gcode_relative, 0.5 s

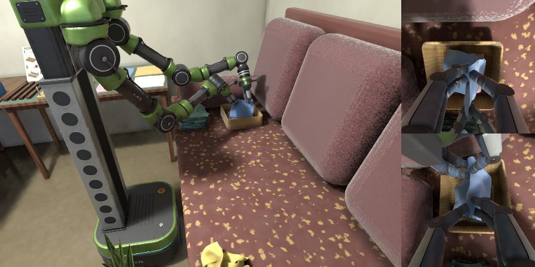R 658 191 843, 58 20 -79, 4 -98 -22, 0, tips 0 -4 145, 12 13 148, -12 13 146. L 741 189 835, 19 2 -98, -8 -100 -4, 0, tips 0 10 144, 12 -3 146, -12 -4 147. Base. Camera 322 -1043 1454, 9 83 -55, 99 -14 -5

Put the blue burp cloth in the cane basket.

T1 G91 G1 X2.9 Y25.6 Z-34.7 A-1.4 B1.7 C-2.7 S0.0
T2 G91 G1 X2.6 Y21.7 Z-33.1 A1.5 B1.5 C-2.4 S0.0
